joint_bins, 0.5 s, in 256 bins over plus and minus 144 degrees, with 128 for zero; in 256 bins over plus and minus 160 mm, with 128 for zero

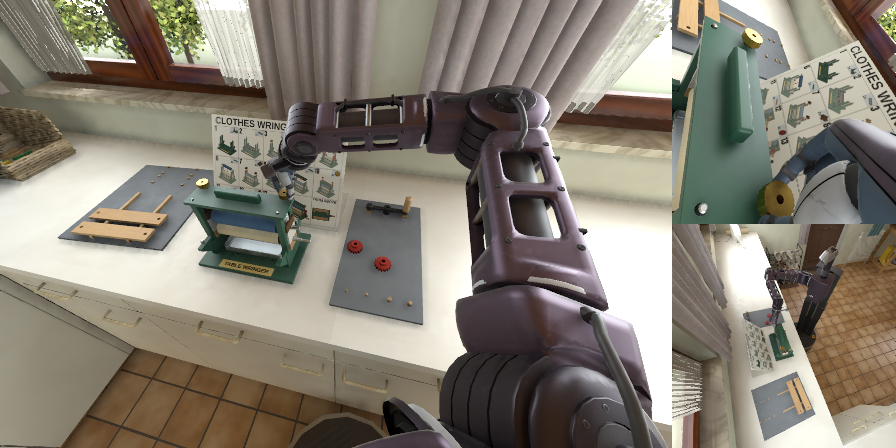R joints 110 46 -109 103 75 -56 51, 560 -139 210, -1 0 -100, 97 23 -1, 11, tips 11 23 104, 15 56 106, 5 36 57, -8 33 51, -18 33 46. Torso joints 771. Base. Head -28 46. Camera 123 -40 559, 61 -32 -72, -47 -88 0

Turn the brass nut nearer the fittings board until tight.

138 109 111 121 138 113 176 0 127 122 130 127 135 131 129 128 127 128 128 127 128 129 126 129 128 128 128 128 128
